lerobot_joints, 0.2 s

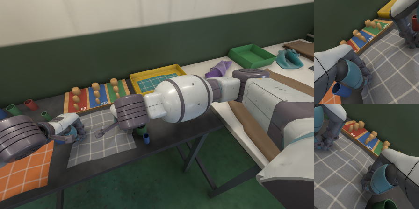R joints 86 47 -76 136 27 -95 83, 571 -86 21, 2 0 -100, 100 -5 2, 0, tips 20 51 154, 31 60 154, 6 57 153. L joints 98 53 -85 129 39 -65 60, 617 86 20, 1 -2 -100, -92 40 -2, 0, tips 21 -52 153, 31 -62 155, 6 -54 152. Torso joints 384. Head -32 49. Camera 218 -41 531, 56 -35 -75, -52 -85 0
{"right_j1.pos": 86.5, "right_j2.pos": 46.9, "right_j3.pos": -75.8, "right_j4.pos": 136.3, "right_j5.pos": 27.3, "right_j6.pos": -94.7, "right_j7.pos": 83.1, "right_grip.pos": 0, "right_thumb_x.pos": 20.3, "right_thumb_y.pos": 50.6, "right_thumb_z.pos": 153.5, "right_index_x.pos": 31.5, "right_index_y.pos": 59.9, "right_index_z.pos": 154.1, "right_middle_x.pos": 6.4, "right_middle_y.pos": 57.4, "right_middle_z.pos": 153.2, "left_j1.pos": 98.1, "left_j2.pos": 53.3, "left_j3.pos": -84.9, "left_j4.pos": 128.9, "left_j5.pos": 39.5, "left_j6.pos": -65.4, "left_j7.pos": 59.8, "left_grip.pos": 0, "left_thumb_x.pos": 21.3, "left_thumb_y.pos": -52.5, "left_thumb_z.pos": 152.9, "left_index_x.pos": 31.4, "left_index_y.pos": -62.3, "left_index_z.pos": 154.8, "left_middle_x.pos": 6.2, "left_middle_y.pos": -54.4, "left_middle_z.pos": 151.6, "t1.pos": 383.7, "pan.pos": -31.5, "tilt.pos": 48.7}

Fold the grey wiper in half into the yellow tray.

{"right_j1.pos": 86.4, "right_j2.pos": 46.9, "right_j3.pos": -75.9, "right_j4.pos": 136.1, "right_j5.pos": 27.2, "right_j6.pos": -94.5, "right_j7.pos": 83.1, "right_grip.pos": 0, "right_thumb_x.pos": 24.8, "right_thumb_y.pos": 82.4, "right_thumb_z.pos": 139.5, "right_index_x.pos": 27.8, "right_index_y.pos": 40.1, "right_index_z.pos": 144.7, "right_middle_x.pos": 6.9, "right_middle_y.pos": 50.0, "right_middle_z.pos": 149.1, "left_j1.pos": 98.0, "left_j2.pos": 53.3, "left_j3.pos": -85.0, "left_j4.pos": 128.7, "left_j5.pos": 39.3, "left_j6.pos": -65.3, "left_j7.pos": 59.8, "left_grip.pos": 0, "left_thumb_x.pos": 25.2, "left_thumb_y.pos": -82.4, "left_thumb_z.pos": 140.0, "left_index_x.pos": 28.2, "left_index_y.pos": -41.5, "left_index_z.pos": 145.3, "left_middle_x.pos": 6.6, "left_middle_y.pos": -49.8, "left_middle_z.pos": 149.0, "t1.pos": 383.5, "pan.pos": -31.5, "tilt.pos": 48.7}
